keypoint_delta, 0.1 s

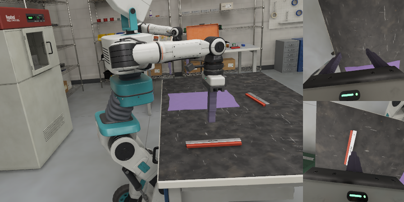R 185 365 844, -5 100 -1, -2 1 100, 0. L 151 356 1647, 0 100 0, 100 0 -8, 101. Base. Camera 606, -3 31 95, 100 9 0

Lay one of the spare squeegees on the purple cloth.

R495491481508500461514500541 L499506483459500503539500497 B500500500
